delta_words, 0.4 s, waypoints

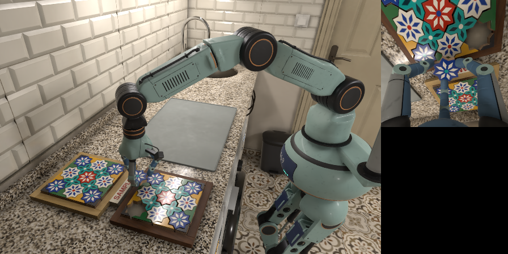R -143 529 597, 1 100 1, -92 1 -40, 48, tips 0 -32 146, 28 16 146, -28 16 146. Base. Camera 596, 1 51 86, 100 -3 0

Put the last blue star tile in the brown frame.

R right 9 down 10 near 77 ccw 3 close 15t500507498i489495497m510494497 B500500500
